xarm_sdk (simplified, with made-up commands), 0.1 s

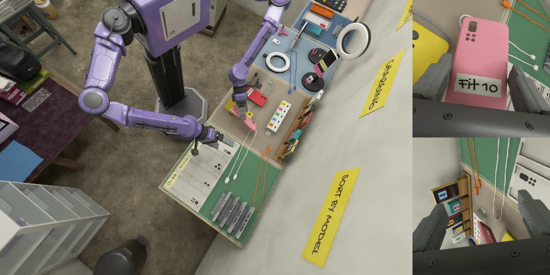R 610 -164 149, 67 46 -58, -47 -34 -81, 94. L 552 45 112, 64 -20 -74, 40 -74 55, 77. Base. Camera 716 -419 978, -21 25 -95, 66 75 5
right.set_servo_cartesian([610.0, -164.0, 148.6, -125.6, -0.5, -55.0])
right.set_gripper_position(850)
left.set_servo_cartesian([551.8, 45.3, 111.6, 143.5, -23.3, 44.8])
left.set_gripper_position(700)
base.move(0.0, 0.0, 0.0)

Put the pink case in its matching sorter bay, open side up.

right.set_servo_cartesian([609.5, -122.5, 143.3, -120.3, 14.4, -59.9])
left.set_servo_cartesian([589.7, 28.4, 125.8, 133.2, -4.0, 51.3])
left.set_gripper_position(664)
